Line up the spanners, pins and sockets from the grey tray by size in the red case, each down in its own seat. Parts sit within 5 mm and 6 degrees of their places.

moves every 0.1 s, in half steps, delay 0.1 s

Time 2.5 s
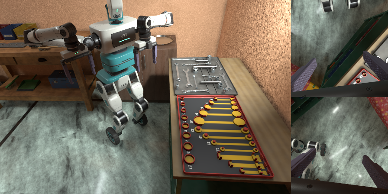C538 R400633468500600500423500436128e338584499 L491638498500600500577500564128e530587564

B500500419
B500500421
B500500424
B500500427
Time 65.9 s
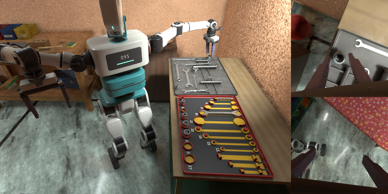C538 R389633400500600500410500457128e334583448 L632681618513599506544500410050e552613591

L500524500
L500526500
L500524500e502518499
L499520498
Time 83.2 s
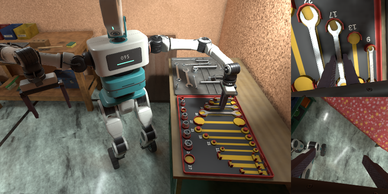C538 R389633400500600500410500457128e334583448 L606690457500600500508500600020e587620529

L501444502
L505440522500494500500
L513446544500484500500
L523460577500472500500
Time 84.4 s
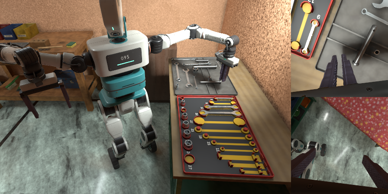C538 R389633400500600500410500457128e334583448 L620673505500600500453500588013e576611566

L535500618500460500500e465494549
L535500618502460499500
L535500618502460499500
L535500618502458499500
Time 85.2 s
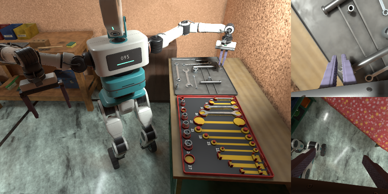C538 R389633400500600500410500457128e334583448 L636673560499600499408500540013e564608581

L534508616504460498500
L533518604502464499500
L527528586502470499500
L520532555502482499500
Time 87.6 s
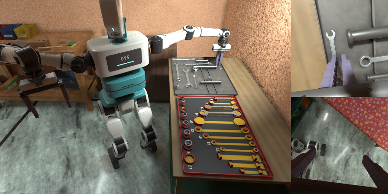C538 R389633400500600500410500457128e334583448 L643692591500600500400500506013e570615575

L498504501
L496502500
L492502501
L487502501
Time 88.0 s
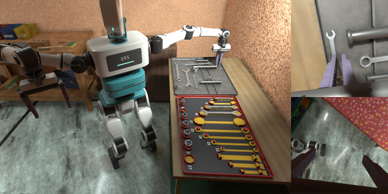C538 R389633400500600500410500457128e334583448 L642692591500600500400500506013e569615576

L487502501
L490502502
hold
L496494502
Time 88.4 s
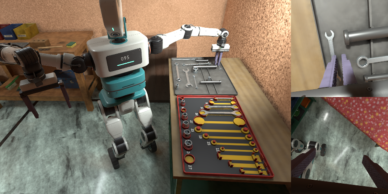C538 R389633400500600500410500457128e334583448 L641692591500600500400500506013e567614578

L498486501500500500511
L508480499
L516480497
L520484496
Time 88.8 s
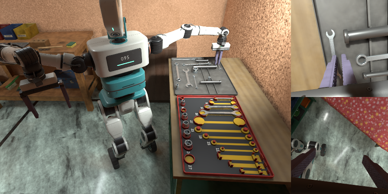C538 R389633400500600500410500457128e334583448 L641689591501600500400501506013e567613578

L516490497
L511494500
hold
L500500500
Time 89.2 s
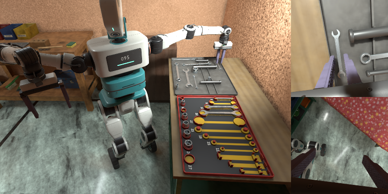C538 R389633400500600500410500457128e334583448 L644687590500600500400500506024e571613573

hold
L500500500500500500495
L500500500
hold
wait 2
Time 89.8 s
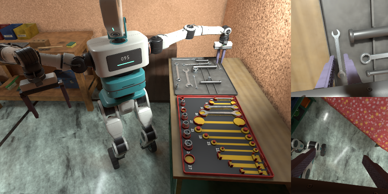C538 R389633400500600500410500457128e334583448 L644687590500600500400500506024e571613573

hold
hold
L502506499
L502512499500502500500
L502520499
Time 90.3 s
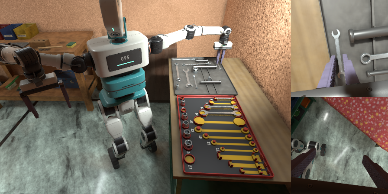C538 R389633400500600500410500457128e334583448 L644688590500600500400500506019e571614573

L502522499500502500500
L502520499
L500516500
L500510500
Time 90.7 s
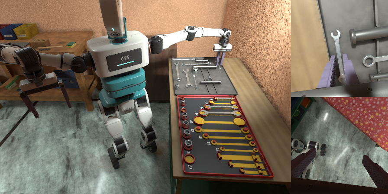C538 R389633400500600500410500457128e334583448 L645693590500600500400500508019e572615572

L500506500500500500481
hold
hold
hold
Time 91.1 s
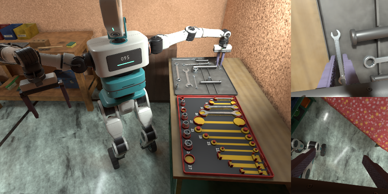C538 R389633400500600500410500457128e334583448 L645694590500600500400500508019e572616572

hold
hold
hold
L500490500
L500474500
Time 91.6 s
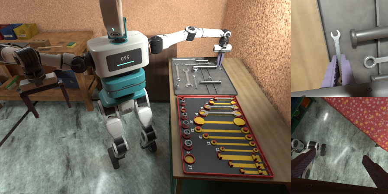C538 R389633400500600500410500457128e334583448 L645694590500600500400500508010e572616572

L500452500
L498438496
L494434481500506500500
L489440461500516500500e479482527
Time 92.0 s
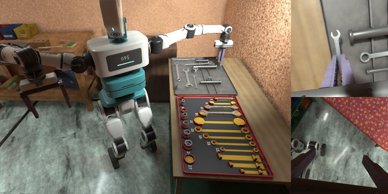C538 R389633400500600500410500457128e334583448 L644683589500600500400500508010e571612573

L482454429500526500500e473488532
L475470404498536501500e477494528
L467486392499540503500
L467496388499542503500
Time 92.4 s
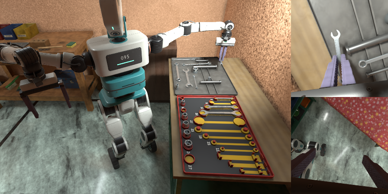C538 R389633400500600500410500457128e334583448 L640673573501600501405500530010e566609579

L467500388498542501500
L468500385498542501500
L467502386498542501500
L467502386499542503500e521508478
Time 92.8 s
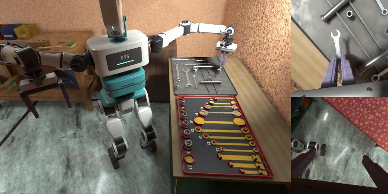C538 R389633400500600500410500457128e334583448 L634673548501600501419500558010e565608580

L469500387499540503500e525512472
L469500387498540501500e530510465
L470500389498542501500
L468498389498542501500
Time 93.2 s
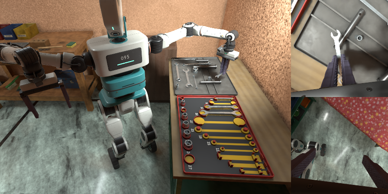C538 R389633400500600500410500457128e334583448 L627674523500600500441500581010e570610574

L468500389500540500500
L468500389500540500500
L470500389498542501500
L469502387498542501500
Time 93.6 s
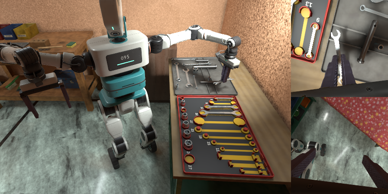C538 R389633400500600500410500457128e334583448 L620673499500600501469500595010e578611563

L470506389500540500500
L470512393500540500500
L475528408498534501500
L480542430498526501500
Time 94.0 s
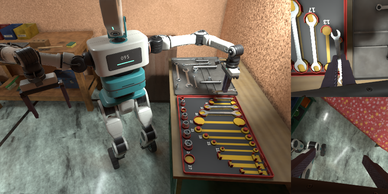C538 R389633400500600500410500457128e334583448 L614676475500600501499499600010e585614545

L489544461499514498500
L496534486
L499518498
L500504500498500501500
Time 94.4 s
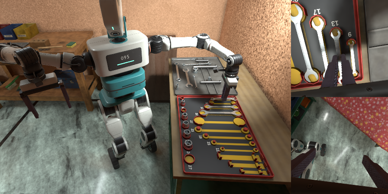C538 R389633400500600500410500457128e334583448 L612684467500600501508499600010e586617538

L500500500
hold
hold
L500504500
L498512501
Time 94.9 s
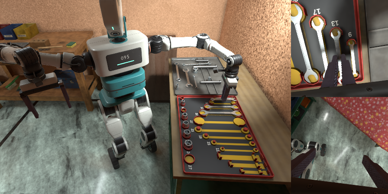C538 R389633400500600500410500457128e334583448 L612684467500600500508500600010e586617538

L498518501
L500520500
L500520500
L500516500
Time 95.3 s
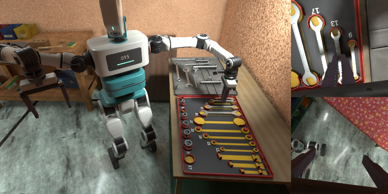C538 R389633400500600500410500457128e334583448 L612688467500600500508500600010e586618538

L500510500
L500504500500500500510
L500502500500500500508
hold
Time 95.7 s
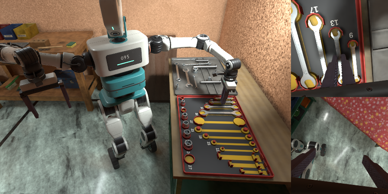C538 R389633400500600500410500457128e334583448 L612690467500600500508500600010e586618538

hold
hold
hold
L500498500
L500490500
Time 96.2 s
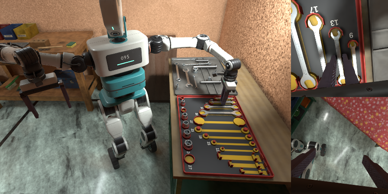C538 R389633400500600500410500457128e334583448 L612690467500600500508500600018e586618538

L500480500
L500464500
L499448503
L497442519500490500500
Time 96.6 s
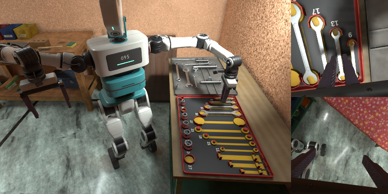C538 R389633400500600500410500457128e334583448 L612686467500600500508500600018e586617538

L494448540501476497500
L490462572500458496500
L486476601500442496500
L483488615503434497500
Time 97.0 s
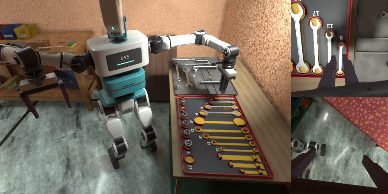C538 R389633400500600500410500457128e334583448 L610675479503600500485500599018e584614547

L481496616503434497500e456484598
L481500616503432497500e448490595
L480500618503432497500e443490584
L480500618505432498500e437486580
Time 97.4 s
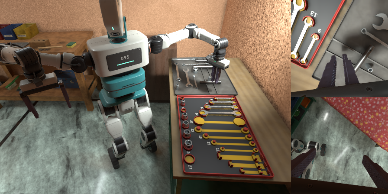C538 R389633400500600500410500457128e334583448 L606673505506600503438501578018e574611569

L480500618505432498500e435486571
L482500617506432499500e433490565
L482500617506432499500e431488557
L482500617506432499500e429486551
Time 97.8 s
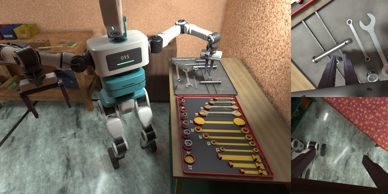C538 R389633400500600500410500457128e334583448 L601674531504599509407500537018e559608585

L482498617506432499500e430490544
L482500617507432501500e437490535
L482500617507432501500e439490529
L480500618507432501500e443488523
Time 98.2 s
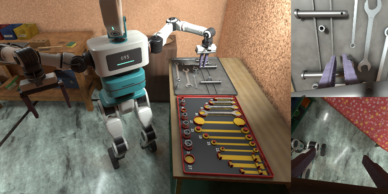C538 R389633400500600500410500457128e334583448 L597673556498599514401500486018e544606595

L480500618507432501500e449492518
L481500616506434504500e458496514
L483500615506434504500e467498510
L483500615506434504500e475496507
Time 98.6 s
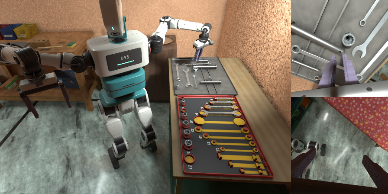C538 R389633400500600500410500457128e334583448 L592673582488598514421499439018e532604600

L482500613506436504500e480494504
L482502613504436505500e490500502
L483506610504436505500e502500499
L485516599504444505500e511492495
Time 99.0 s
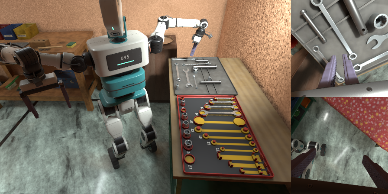C538 R389633400500600500410500457128e334583448 L588674607478597508461499408018e528604601

L488524582503454503500e517496495
L495528553503470501500e518506496
L499528527503486501500e510512498
L500518509
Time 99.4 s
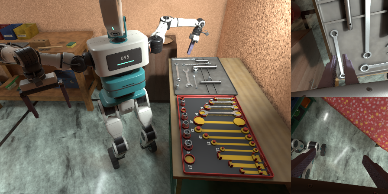C538 R389633400500600500410500457128e334583448 L585679622474597502490499400018e531604600

L501506502502500499500
hold
hold
L502500499500500500495
hold
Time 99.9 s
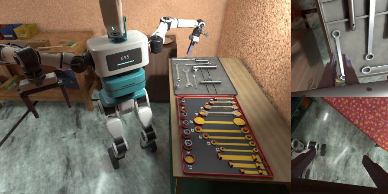C538 R389633400500600500410500457128e334583448 L585681623474597502491500400018e531605600

hold
hold
hold
hold
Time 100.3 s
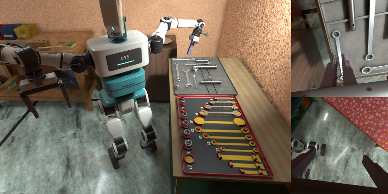C538 R389633400500600500410500457128e334583448 L586681623474597502491500400013e532605600

L493500499498500501500
L484500498494500501500
L473502499487498501500
L462502499481494502500e480496504
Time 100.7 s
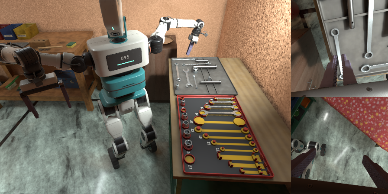C538 R389633400500600500410500457128e334583448 L583681622474596499491497400013e530605600

L456502500479494503500e479484503
L457502497481494502500e481480502
L469508499486496502500e489490500
L482516499492498501500e498500501
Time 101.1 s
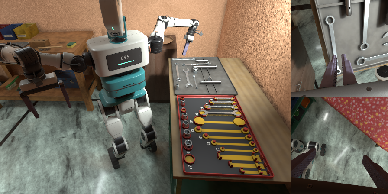C538 R389633400500600500410500457128e334583448 L574681622473595484496483402013e526603601

L493526499e504498498
L498530501e512496497
L500530500500500500500e512498497
L502526499
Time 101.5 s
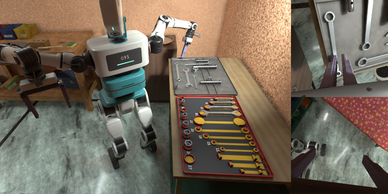C538 R389633400500600500410500457128e334583448 L573686622472594482496480402013e527602601

L500520500
L500512500
L500506500
hold
